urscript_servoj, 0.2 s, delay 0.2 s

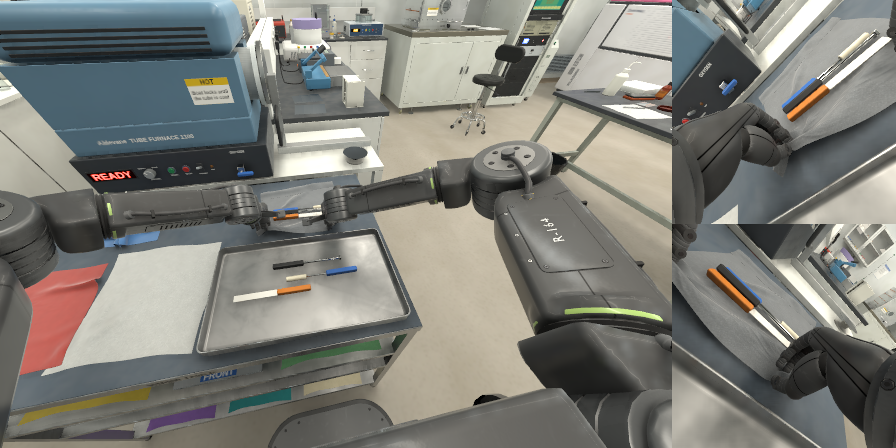R joints 95 26 -118 94 46 -55 91, 600 -82 12, 7 0 -100, 100 0 7, 11, tips 13 29 103, 18 53 104, 3 53 104, -11 51 102, -23 53 92. L joints 97 28 -118 91 55 -53 82, 609 101 25, 0 0 -100, -100 1 0, 0, tips 12 -41 102, 18 -49 106, 3 -47 106, -11 -40 102, -23 -42 92. Torso joints 616. Base. Camera 131 -15 507, 68 -13 -72, -19 -98 0
servoj([1.6604, 0.4598, -2.0590, 1.6433, 0.8085, -0.9628, 1.5816]) # right
rq_move(220) # right
set_thumb([0.013, 0.029, 0.103]) # right
set_index([0.018, 0.053, 0.104]) # right
set_middle([0.003, 0.053, 0.104]) # right
set_ring([-0.011, 0.051, 0.102]) # right
set_little([-0.023, 0.053, 0.092]) # right
servoj([1.6976, 0.4879, -2.0551, 1.5894, 0.9680, -0.9174, 1.4269]) # left
rq_move(255) # left
set_thumb([0.012, -0.041, 0.102]) # left
set_index([0.018, -0.049, 0.106]) # left
set_middle([0.003, -0.047, 0.106]) # left
set_ring([-0.011, -0.040, 0.102]) # left
set_little([-0.023, -0.042, 0.092]) # left
set_torso([0.616])
set_base([0.000, 0.000, 0.0000])

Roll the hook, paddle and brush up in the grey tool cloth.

servoj([1.6521, 0.4569, -2.0611, 1.6226, 0.8033, -0.9516, 1.5749]) # right
rq_move(255) # right
set_thumb([0.015, 0.047, 0.097]) # right
set_index([0.018, 0.043, 0.101]) # right
set_middle([0.003, 0.047, 0.103]) # right
set_ring([-0.011, 0.049, 0.102]) # right
set_little([-0.024, 0.050, 0.092]) # right
servoj([1.6977, 0.4873, -2.0549, 1.5883, 0.9694, -0.9172, 1.4255]) # left
set_thumb([0.013, -0.043, 0.101]) # left
set_index([0.017, -0.041, 0.103]) # left
set_middle([0.003, -0.043, 0.104]) # left
set_ring([-0.011, -0.041, 0.102]) # left
set_base([0.000, 0.000, 0.0001])
